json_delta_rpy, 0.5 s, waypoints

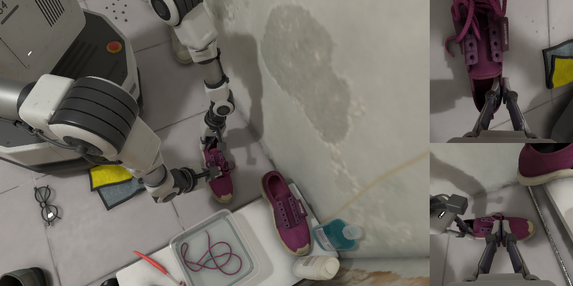R 612 -103 142, 49 57 -66, 59 -78 -23, 2. L 541 3 60, -12 -31 -94, -85 -46 26, 4. Camera 648 -360 947, -8 40 -91, 95 32 5

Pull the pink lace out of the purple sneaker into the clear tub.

{"right": {"position": {"x": 5.6, "y": -5.1, "z": 18.2}, "rotation": {"roll": 0.0, "pitch": -0.1, "yaw": 0.0}, "grip": 0.00}, "left": {"position": {"x": -0.3, "y": -0.4, "z": -2.0}, "rotation": {"roll": -0.2, "pitch": 0.0, "yaw": 0.1}, "grip": 0.00}}
